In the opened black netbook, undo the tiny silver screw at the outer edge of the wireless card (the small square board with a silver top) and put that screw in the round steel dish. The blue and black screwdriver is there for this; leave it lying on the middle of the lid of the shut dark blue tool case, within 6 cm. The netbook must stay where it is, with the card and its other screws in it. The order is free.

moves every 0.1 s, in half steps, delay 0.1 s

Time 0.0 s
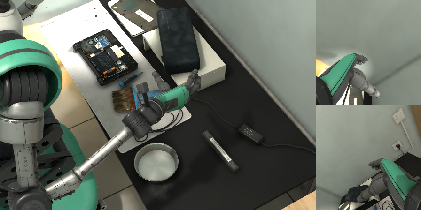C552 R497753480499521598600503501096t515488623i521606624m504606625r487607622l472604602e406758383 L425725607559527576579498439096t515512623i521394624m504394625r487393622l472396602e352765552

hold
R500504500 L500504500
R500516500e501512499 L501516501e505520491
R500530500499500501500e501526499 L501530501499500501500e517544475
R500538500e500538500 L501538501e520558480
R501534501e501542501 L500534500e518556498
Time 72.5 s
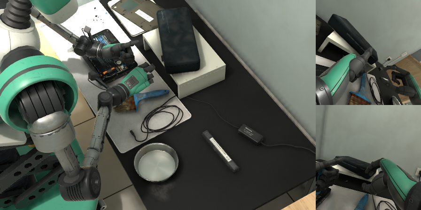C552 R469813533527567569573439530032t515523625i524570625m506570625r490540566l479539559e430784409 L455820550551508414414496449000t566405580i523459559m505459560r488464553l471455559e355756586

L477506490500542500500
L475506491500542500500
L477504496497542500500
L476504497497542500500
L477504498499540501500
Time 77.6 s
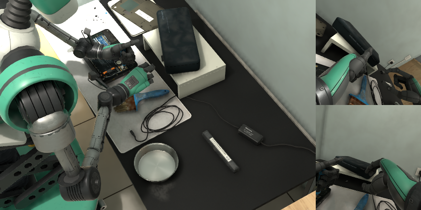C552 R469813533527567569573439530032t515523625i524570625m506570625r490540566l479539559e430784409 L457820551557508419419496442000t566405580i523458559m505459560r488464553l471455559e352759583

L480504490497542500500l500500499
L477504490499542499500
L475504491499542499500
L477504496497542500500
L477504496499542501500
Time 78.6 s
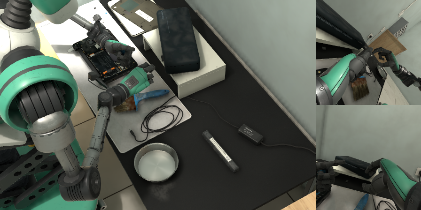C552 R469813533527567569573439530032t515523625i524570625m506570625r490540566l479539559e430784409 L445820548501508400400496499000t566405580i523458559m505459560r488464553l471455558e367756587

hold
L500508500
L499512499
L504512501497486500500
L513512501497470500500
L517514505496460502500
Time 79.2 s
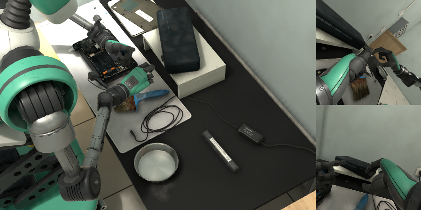C552 R469813533527567569573439530032t515523625i524570625m506570625r490540566l479539559e430784409 L447821547508509401400497492000t566405580i523458559m505459560r488465553l471455558e364756587

L520514505496458502500
L519512509493458502500
L518512510493458502500
L516514512494458500500
L515514513493458499500
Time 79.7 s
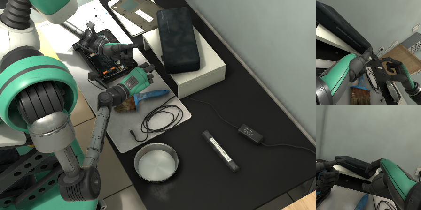C552 R469814533527567569573439530032t515523625i524570625m506570625r490540566l479539559e430784409 L454821549542510410410496457000t566405580i523458559m505459560r488465553l471455558e354758584

L516514515493456499500
L515514516493456499500
L511514515494456497500
L509514516494456497500
L508516518494456497500
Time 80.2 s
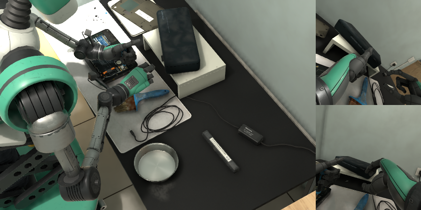C552 R469813533527567569573439530032t515523625i524570625m506570625r490540566l479539559e430784409 L460821553572510432432497427000t567405580i523458559m505459560r488465553l471455558e345766575

L508516518494458497500
L505516518494458497500
L507516519494456497500
L505516521494456497500
L500514521494456495500
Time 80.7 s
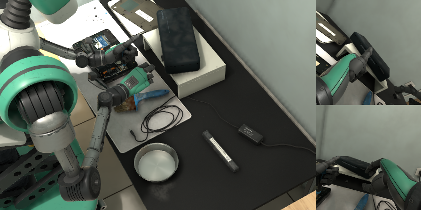C552 R469813533527567569573439530032t515523625i524570625m506570625r490540566l479539559e430784409 L464821560592511462463497407000t567405580i523458559m505459560r488465553l471455558e339777555

L500516521494456495500
L500516518496458496500
L496516513496470496500
hold
hold
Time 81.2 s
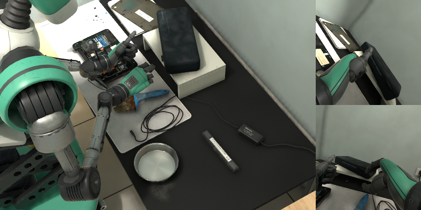C552 R469813533527567569573439530032t515523625i524570625m506570625r490540566l479539559e430784409 L466821566599511492492496400000t567405580i523458559m505459560r488465553l471455558e341783539

hold
L496516496497500495500
L494510489498512493500
L492506479498528493500
L490504478495538493500
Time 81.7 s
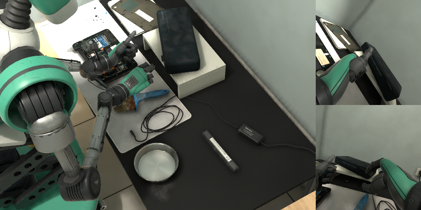C552 R469813533527567569573439530032t515523625i524570625m506570625r490540566l479539559e430784409 L465821564598511485486497401000t567405580i523458559m505459560r488465553l471455558e339781544

L492504476497540495500
L489502477497540495500
L489504479497540497500
L486504480497542497500l500500499
L485504478497542497500
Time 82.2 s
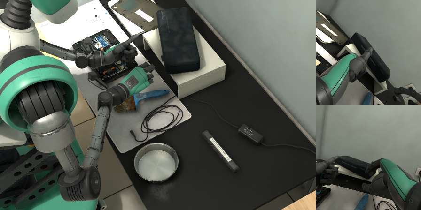C552 R469813533527567569573439530032t515523625i524570625m506570625r490540566l479539559e430784409 L463820557587509451451496413000t567405580i523458559m505459560r488465553l471455558e340771567

L485504481497542500500
L483504482497542500500
L482504484499540499500
L479504484499542499500
L479504487497542500500
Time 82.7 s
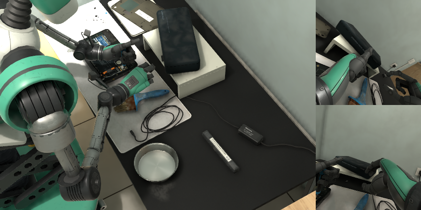C552 R469813533527567569573439530032t515523625i524570625m506570625r490540566l479539559e430784409 L458820552564508423423496436000t567405580i523458559m505459560r488465553l471455558e349761581

L478504488497542500500
L477504490497542500500
L478504491497542500500
L477504493497542500500
L475506491500542500500
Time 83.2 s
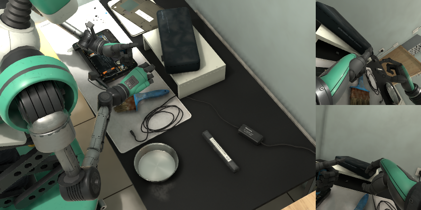C552 R469813533527567569573439530032t515523625i524570625m506570625r490540566l479539559e430784409 L451820548531508405405496468000t567405580i523458559m505459560r488465553l471455558e358757586

L476506494500542500500
L474504499497542500500
L483504501497528500500
L493504499499512501500
hold
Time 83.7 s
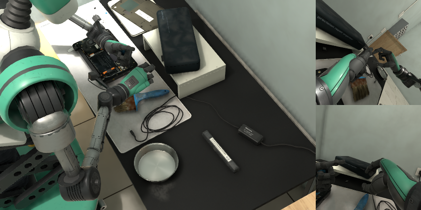C552 R469814533527567569573439530032t515523625i524570625m506570625r490540566l479539559e430784409 L445820547501508400400497498000t567405580i523458559m505459560r488465553l471455558e366756586

L499504501
hold
L500508500
L500510500497498500500
L507512501497484500500
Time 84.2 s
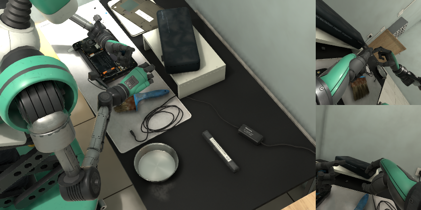C552 R469813533527567569573439530032t515523625i524570625m506570625r490540566l479539559e430784409 L445821547501508400400497499000t567405580i523458559m505459560r488465553l471455558e366757586

L516512503496470502500
L517512505496462502500
L520514505496458502500
L519514509494458500500
L518514510494458500500
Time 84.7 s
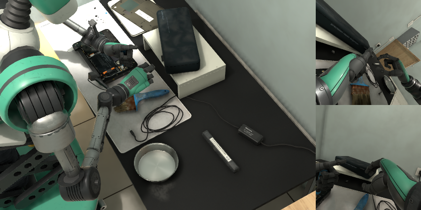C552 R469813533527567569573439530032t515523625i524570625m506570625r490540566l479539559e430784409 L452821548533510406406497467000t567405580i523458559m505459560r489465553l471456558e357757585

L518514510494458500500
L515514513493458499500
L514514515493458499500
L515514516493456499500
L514516518493456499500
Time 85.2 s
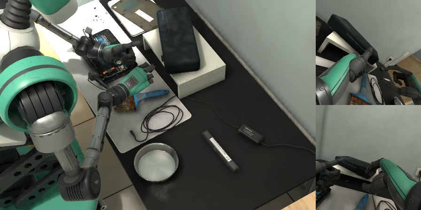C552 R469813533527567569573439530032t515523625i524570625m506570625r490540566l479539559e430784409 L459821552564510424424497435000t567405580i523458559m505459560r489465552l471456558e348763579

L511516518494456497500
L509518516494456497500
L507516519493456496500
L505518521493456496500r499497497
L505518521493456496500
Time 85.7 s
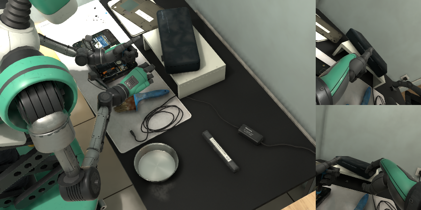C552 R469813533527567569573439530032t515523625i524570625m506570625r490540566l479539559e430784409 L464821558588511453453497412000t567405580i523458559m505459560r488465552l471456558e339774561

L501518520494456495500
L500518521494456495500
L500516521494456495500
L498516520494458495500
L496518510497472495500
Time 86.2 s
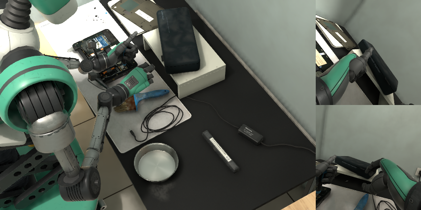C552 R469813533527567569573439530032t515523625i524570625m506570625r490540566l479539559e430784409 L466821565599511487488496401000t567405580i523458559m505459560r488465552l471456558e341784535

hold
hold
L494516500495496493500
hold
L494516497495500493500
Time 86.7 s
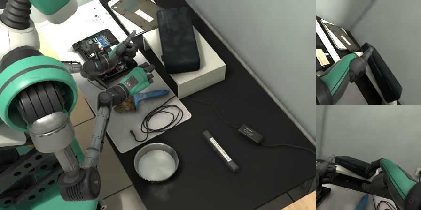C552 R469813533527567569573439530032t515523625i524570625m506570625r490540566l479539559e430784409 L466821566599511492493497400000t567405580i523458559m505459560r488465552l471456558e342784532

L494512489495514493500
L493508481497528495500
L492504476498536493500
L492502476495540493500
L489502477497542495500
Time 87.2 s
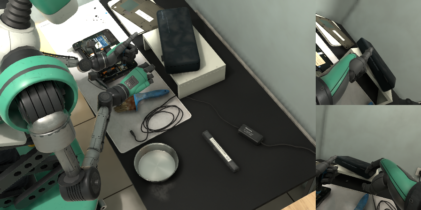C552 R469813533527567569573439530032t515523625i524570625m506570625r490540566l479539559e430784409 L465821561594510468468496405000t567405580i523458559m505459560r488465552l471455558e338780549

L489504477498540496500
L487504478497540497500l500500499
L485504478497542497500
L482504481497542497500
L483504482497542500500
